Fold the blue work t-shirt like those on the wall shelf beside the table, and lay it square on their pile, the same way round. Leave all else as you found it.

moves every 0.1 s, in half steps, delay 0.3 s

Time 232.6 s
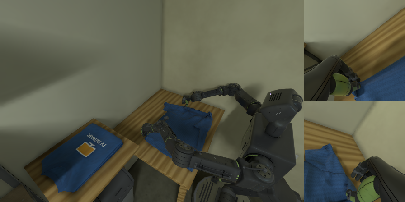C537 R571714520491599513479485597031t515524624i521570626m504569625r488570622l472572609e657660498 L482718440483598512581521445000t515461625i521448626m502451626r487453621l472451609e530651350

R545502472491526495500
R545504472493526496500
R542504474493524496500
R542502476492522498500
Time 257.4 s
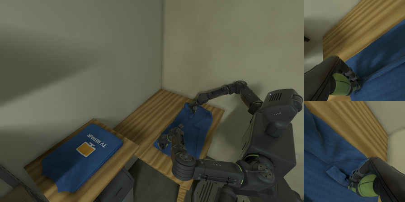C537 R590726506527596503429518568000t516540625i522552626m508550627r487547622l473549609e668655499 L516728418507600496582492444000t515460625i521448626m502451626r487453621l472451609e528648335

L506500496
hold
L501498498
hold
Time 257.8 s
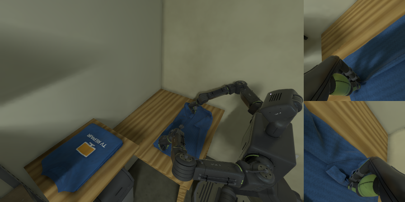C537 R590726506527596503429518568000t516540625i522552626m508550627r487547622l473549609e668655499 L517729416508599494582490444000t515460625i521448626m502451626r487453621l472451609e528648334

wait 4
R501496496t503533484 L503496497
R503494497t502525488i498486494m497492494r500504500l499503501 Lt503474488i499514494m503506496r500496501l500496501
R503494497t500506496i499501499m497504498r499513501l498510501 L503494497t501494496i500498500m502494499r499486502l499489501
R503494497t499488499i500513499m497515499r499517501l499517501 L504494495t500512499i500487499m501486499r499484500l499483501
R503494497t500484500i500515500r500519501l500519500 L504494495t500516500i500485499m501484500r500484499l500482500
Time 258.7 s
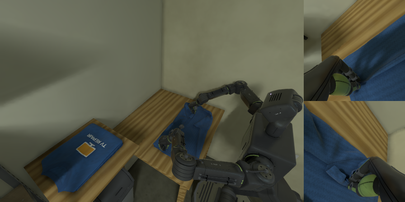C537 R590726506527596503429518568000t516540625i522552626m508550627r487547622l473549609e668655499 L518729416508599494582490444000t515460625i521448626m502451626r487453621l472451609e528648334

R503494497t500482500i500516499m499513498r501510499l501512499 Lt500517500i500487498m501487499r501490499l501489499
R501494496t500492500i500507499m499507499r501505499l501506499 L503494497t500508500i500493500m501492500r501493500l501494499
R501494496 L506494496t500502500m500497500
R503494497i500499500 Lt500499500m500499500
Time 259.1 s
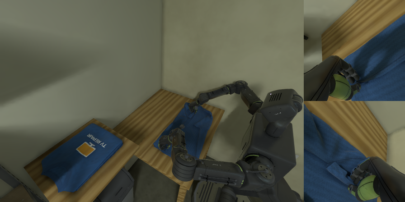C537 R590725506527596503429518568007t515537624i521559626m505559626r486561623l471562610e669655499 L518728416508599494582490444007t515463624i521442626m503442625r486440622l471438610e528647334

R504490495 L503494497
R498474493501500504500t500501500 L503486497
R491458489499498508500 L503478497
R487456483499496508500 L502476494501500503500
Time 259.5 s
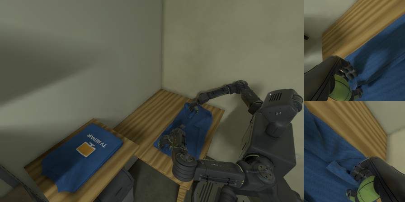C537 R591724506527596503429518568029t515524624i521569625m504568625r487568622l472571609e669655499 L519728415508599494582490444029t515475624i521431625m504431625r487431622l472430609e528647333

R482464477499494510500 L502476492
R477478474499494510500e492492499 L505476491501500503500
R472486470498494512500e485492500 L506476489501500503500
R467490464498492512500e484494499 L506478487501500503500
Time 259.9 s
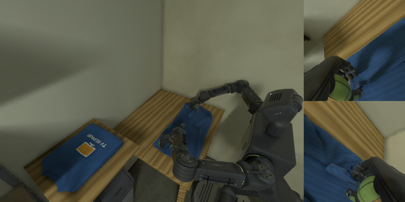C537 R589718504522597503427514567029t515525624i521569625m504569625r487568622l472571609e671653498 L519724415508600495582491444028t515475624i521431625m504432625r487431622l472430609e529645332

R463490459496492511500 L506480487501500503500
R461492452497494510500 L509482484501500503500
R457492450498494512500 L512480483503500503500
R456496448498494512500 L513488479e502488482
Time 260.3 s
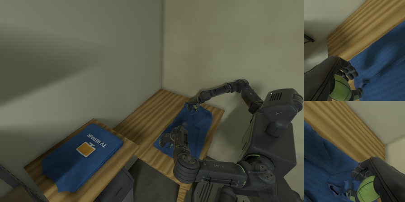C537 R582714498514599503423509563028t515525624i521569625m504569625r488568622l472571609e669652498 L520719413506600496583493444028t515475624i521431625m504432625r487431622l472430609e529643329

R456496448497494510500 L513488479501500503500
R455496450498494508500 L513490479
R462500456499494508500 L512494481
R478498472 L508494488502500501500
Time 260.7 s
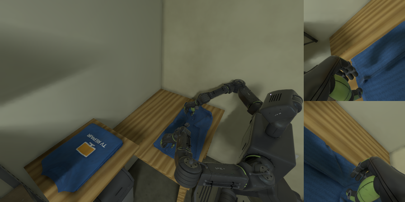C537 R572713487505600502420503559028t515525624i521569625m504569625r488568622l472571609e661652498 L522716410504600497583495444028t515475624i521431625m504432625r487431622l472430609e530641325

hold
hold
R502498501
hold
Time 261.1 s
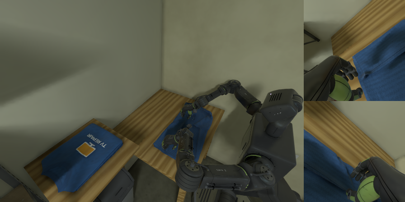C537 R564713478500600501417500556028t515525624i521569625m504569625r488568622l472571609e653652497 L524715406503600498583496444028t515475624i521431625m504432625r487431622l472430609e530640321

hold
B496500500
B485500500
B469500500
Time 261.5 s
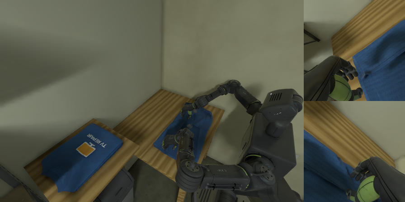C537 R564713478500600501417500556028t515525624i521569625m504569625r488568622l472571609e653652497 L524715406503600498583497444028t515475624i521431625m504432625r487431622l472430609e530640321

R510492495499500502500 B455500500
B447500500
B446500500
B451500500
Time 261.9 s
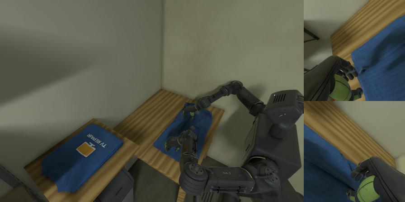C537 R570714474501600500417500556028t515525624i521569625m504569625r488568622l472571609e659652493 L531715402504600498583496444028t515475624i521431625m504431625r487431622l472430609e535640317

B462500500
R492504504 B477500500
L494504504
hold
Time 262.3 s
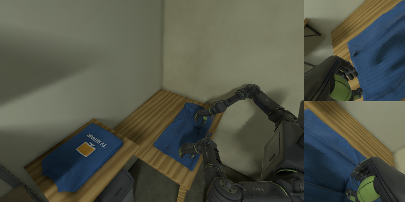C537 R591713460500600500417499556028t515525624i521569625m504569625r488568622l472571609e678652480 L551714388502600499583497444028t515475624i521431625m504431625r487431622l472430609e554640305

hold
hold
hold
hold
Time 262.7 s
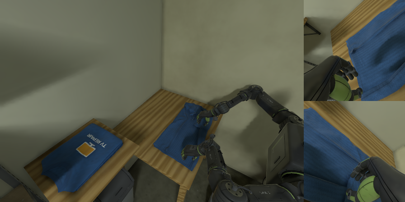C537 R593714459500600500417500556028t515525624i521569625m504569625r488568622l472571609e682653477 L553715387503600498583496444028t515475624i521431625m504431625r487431622l472430609e559640302

hold
hold
hold
hold
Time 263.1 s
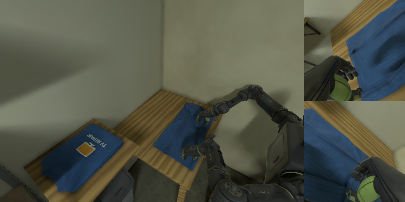C537 R593713458500600500417500556028t515525624i521569625m504569625r488568622l472571609e682652477 L554714386503600498583497444028t515475624i521431625m504431625r487431622l472430609e559640301

R499510489501500503500t500498500i500501500m500501500r500502500l500501500 L506510494501500503500t500502500i500499500m500499500r500499500l500498500
R494524479 L509522490503500505500
R491534476501500503500 L512532489504500506500
R489538475503500503500l500501500 L513534487504500506500
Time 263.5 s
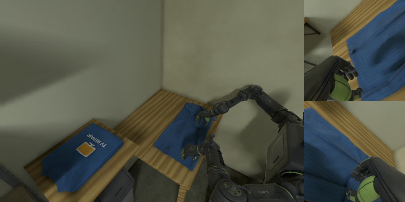C537 R593714459500600500417500556028t515525624i521569625m504569625r488568622l472571609e682652477 L553715387503600499583497444028t515475624i521431625m504431625r487431622l472429609e559640302

R490538474503500505500 L513534487504500508500
R492538474 L512532489504500508500
R494532479501500503500 L509530490
R497526489 L506526494501500503500
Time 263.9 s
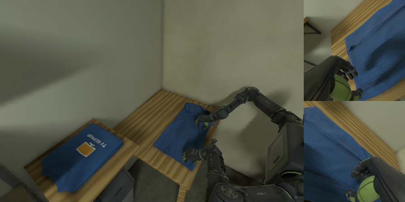C537 R590722454498600502417497556031t515523624i521570625m504570625r487570622l472572609e678656477 L556722384499600501583502444031t515476624i521430625m504431625r487430622l472428609e558645301

R499520496e492508498 L503518497
R501514498e494502498 L502512501
R502508501 L500508500
R502506501 L501506498
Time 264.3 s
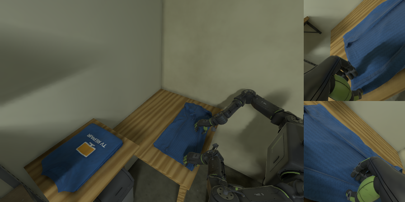C537 R589729450496600503417495556031t515524624i521570625m504570625r487570622l472572609e674661476 L557729383495600503583505444031t515476624i521430625m504431625r487430622l472428609e557650301

hold
hold
hold
hold
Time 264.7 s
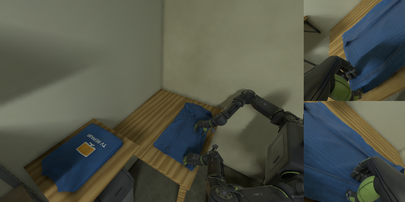C537 R589731450496600503417495556031t515523624i521570625m504570625r487570622l472572609e673662475 L557731383495600503583505444031t515476624i521430625m504431625r487430622l472428609e557651301

L502498501
R503498499 L504496501
Rt500501500 Le500490506
Rt500501501
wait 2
Rt499500500
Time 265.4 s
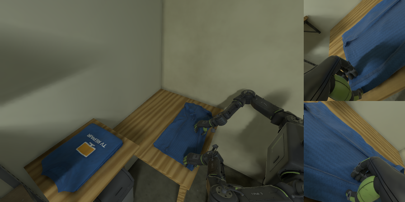C537 R589731450496600503417495556031t515524624i521570625m504570625r487570622l472572609e673662475 L557731383495600503583505444031t515476624i521430625m504431625r487430622l472428609e557651302

hold
R502500501t499507499i500496500m500496500r500495500l500495500 Lt500495500i500505500m500505500r500506500l500505500
R503502499 L503500499
R505502497i500496500m500496500r500495500l500495500 L505502497i500506500r500506500l501505500
R506500496t500504500i500496500m500495500r500494500l500495500 Lt500496500i500506500m500505500r500506500l501506500
R505500497t501503500i500496500r500495500l500495500 L505500497i500506500m500505500r500506500l500506500
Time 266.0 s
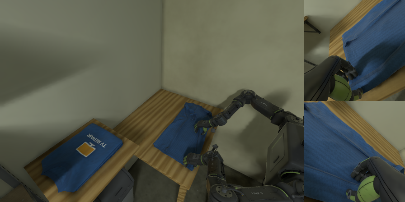C537 R589731450496600503417495556026t515527625i521568625m504568625r487568622l472570609e673662475 L557731383495600503583505444027t515474624i521433626m504433625r487433622l472430609e557650302

R505500497t501503500i500496500m500495500r500494500l500495500 L506498496t500496500i500506500m500505500r500506500l500505500
R507500498t501504500i500496500m500495500r500494500l500495500 L506498496t500496500i500506500m500505500r500506500l500505500
R508500496i500496500m500495500r500494500l500495500 L503498497t500496500i500506500m500505500r500506500l500506500
R506500496t500503500i500495500m500495500r500494500l500495500 L505498497t500496500i500506500m500505500r500506500l500506500
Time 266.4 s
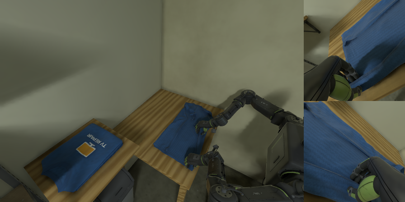C537 R590731450496600503417495556016t514532624i521563625m504562625r487561622l472564609e674662475 L558731383496600503583505444015t515470624i521440626m504439625r487440622l472437609e557651302

R506500496t500503500i500495500m500495500r500494500l501495500 L506498496t500496500i500507499m500505500r500506500l500506500
R506500496t500503500i500495500m500495500r500494500l501495500 L506498496t500495500i500507499m500505500r500506499l500506500
R505500497t500503501i500495500m500495500r500494499l500495500 Lt500495500i500506498m500505500l500506500
R505500497t500503501i500495500m500494500l500495500 L505498497t500494500m500506500
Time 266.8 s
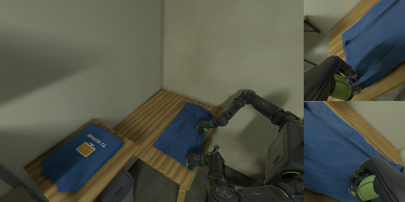C537 R591731449496600503417495556006t515536624i521558625m504557625r487554622l472558609e674662476 L559731382495600503583505444005t515466624i521446626m504444625r487448622l472444609e557651302

Rt500504500i500494499m500494499l500495500 Lm500507499
Rt500507499i500492498m500494499 Lt501486495i499507497m500505497
R503500499t501506499i500493498m501497499r500499500 Lt503474489i498514494m501508495
Rt502514495i499491497m501495497 Lt504466484i498519492m501510494
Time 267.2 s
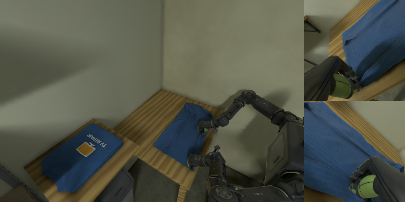C537 R591731448496600503417495556000t514539625i521555626m503552626r487548621l472551609e675662476 L560731381495600503583505444001t515465626i521449625m504448627r487452621l472450610e557651301

Rt503526489i498485494m501491495
Rt504533484i497481492m501489494
hold
hold
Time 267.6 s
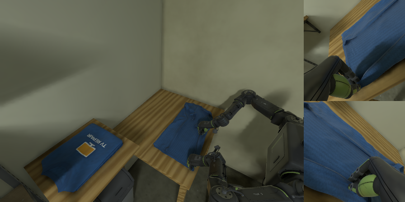C537 R592731448496600503417495556000t515539625i522553626m504551626r487547621l472549609e675662476 L560731381495600503583505444000t514464625i519450625m504450626r487452621l472451609e557651301

hold
Rt505532484i495483492m502489494
hold
R502492501t505532485 L500490500
R502482501i497482492 L497480501
R500476500 L495474503
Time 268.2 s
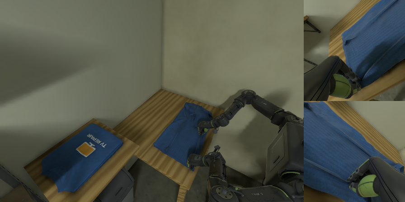C537 R592731448496600503417495556000t514541625i524551626m503550626r487547621l472549609e675662476 L560731381495600503583505444000t514464625i521451625m504450626r487452621l472451609e557651301

R500474500 L493470502
R502472501 L492468504
R502472501m501488494 L492468504
R500474500 L493472502
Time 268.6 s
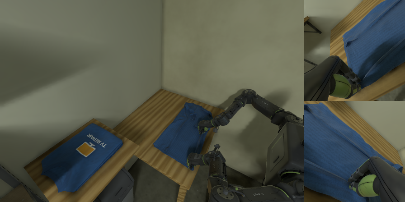C537 R592728449496600503417495556000t514542625i522552626m504551626r487547621l472549609e675661476 L559728382496600503583505444000t514464625i521451625m504450626r487452621l472451609e557649300

R500478500 L496476501
hold
L500494500
hold
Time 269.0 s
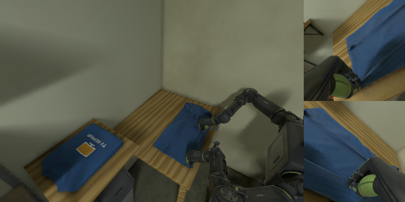C537 R592723449496600503417495556000t513542625i521552626m501550626r487547621l472549609e676659476 L557722383495600503583505444000t514464625i521451625m504450626r487452621l472451609e558646299

hold
L503498499
hold
R500494500 L497494501e501492503
R497494501e496492499 L492492506e502488507
R494494504 L487492508
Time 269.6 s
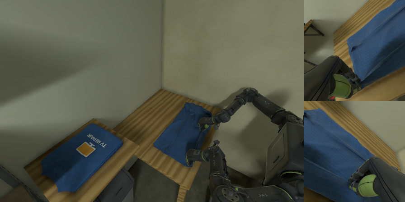C537 R591722449496600503417495556000t513542625i521552626m501550626r487547621l472549609e676658476 L556720383495600503583505444000t514464625i521451625m504450626r487452621l472451609e558645299

R494494504 L485494508
R492494504 L484494510
R492496506 L484496512
R491498508501500503500 L482498511
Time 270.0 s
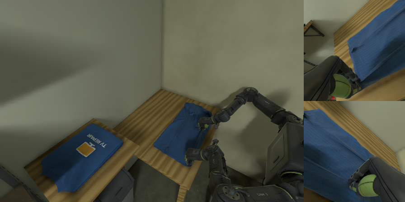C537 R591721450496600503417495556000t513542625i521552626m501550626r487547621l472549609e676657476 L555719384495600503583505444000t514464625i521450625m504450626r487452621l472451609e558644300

R491502508 L482502511502500501500
R490506505503500503500 L481510513503500503500
R490512505503500503500 L481518513503500505500
R489518507503500503500 L481524513503500503500
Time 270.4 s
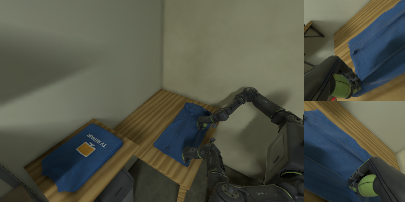C537 R589721451495600503417495556000t513542625i521552626m501550626r487547621l472549609e675657476 L551719387495600503583505444000t514464625i521451625m504450626r487452621l472451609e558644301

R489520507503500505500 L484528512503500503500
R492520506 L486528510
R492518506501500503500 L489524507501500503500
R495510503 L492512504501500503500e499506510
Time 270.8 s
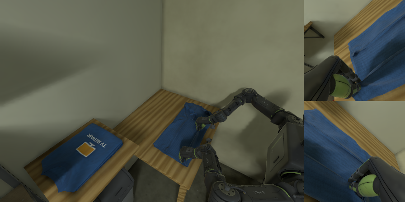C537 R586724453493600505417492556000t513542625i521552626m501550626r487547621l472549609e674659475 L546723390493600505582508444000t514464625i521451625m504450626r487452621l472451609e557647303

Le500498506
hold
L503498499
hold
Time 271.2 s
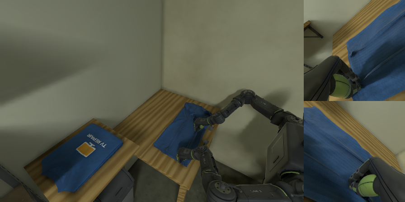C537 R584728454492599506418490556000t513542625i521552626m501550626r487547621l472549609e673662475 L543728392492600505582510444000t514464625i521450625m504450626r487452621l472451609e557650306

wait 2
R500500500501500503500 L500500500501500503500
R499504502 L497504501503500503500
R497506501503500505500 L495506503503500503500
R497506501 L495504503503500503500
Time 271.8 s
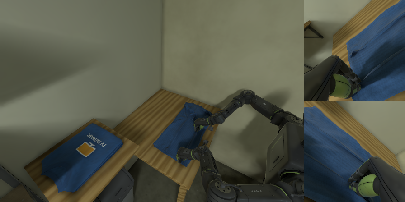C537 R584728454492599506418490556000t513542625i521552626m501550626r487547621l472549609e673662475 L543728392491599506582510444000t514464625i521450625m504450626r487452621l472451609e557650306

R500502500501500503500
hold
L503498499499500502500
hold
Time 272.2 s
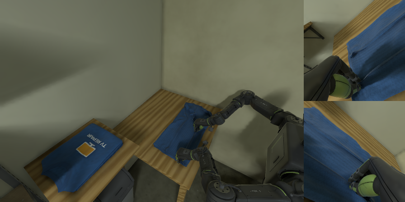C537 R583729455489599507418487556000t513542625i521552626m501550626r487547621l472549609e673663475 L542729392489599507582513444000t514464625i521450625m504450626r487452621l472451609e556652306

hold
hold
R500498500 L498498499m501509495
R498496499t504520491i499489495m503495497r500505501l499505501 L498496499t503476490i500508497m501502497r500495501l499495500
